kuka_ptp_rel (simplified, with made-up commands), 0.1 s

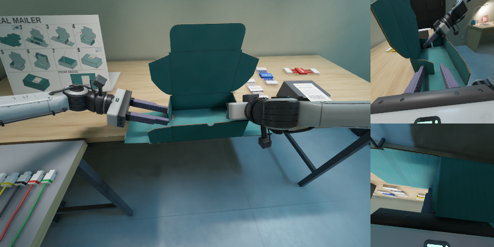R joints 99 48 -112 120 -149 60 -91, 585 -168 801, 80 9 -60, -11 99 0, 2. L joints 90 53 -109 90 -9 43 -97, 516 80 820, 11 -93 -34, -99 -11 0, 50. Torso joints 188. Base. Head 1 46. Camera 149 2 1159, 70 1 -72, 2 -100 0

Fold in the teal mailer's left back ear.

R: GRIP(0.1)
L: PTP_REL {A1 -0.31, A2 -1.51, A3 0.39, A4 -0.34, A5 -0.10, A6 -1.11, A7 0.51}
